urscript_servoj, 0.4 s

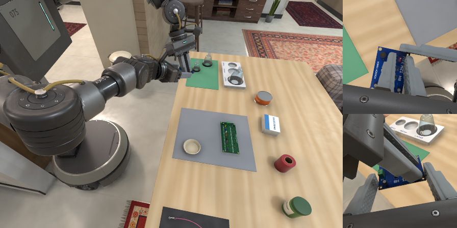R joints 86 34 -100 105 -14 -30 98, 665 -52 144, 69 58 -42, 64 -77 0, 69. L joints 109 -5 -120 61 -45 22 119, 683 -59 152, 28 -33 -90, -76 -65 1, 13. Torso joints 638. Camera 608 -630 536, 2 65 -76, 100 -2 1
servoj([1.5033, 0.5933, -1.7496, 1.8270, -0.2463, -0.5246, 1.7018]) # right
rq_move(95) # right
servoj([1.8987, -0.0859, -2.0917, 1.0617, -0.7808, 0.3794, 2.0710]) # left
rq_move(225) # left
set_torso([0.638])

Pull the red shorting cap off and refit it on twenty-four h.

servoj([1.5019, 0.5926, -1.7502, 1.8264, -0.2453, -0.5250, 1.7006]) # right
rq_move(117) # right
servoj([1.9310, -0.0763, -2.1079, 1.0877, -0.7660, 0.3988, 2.0949]) # left
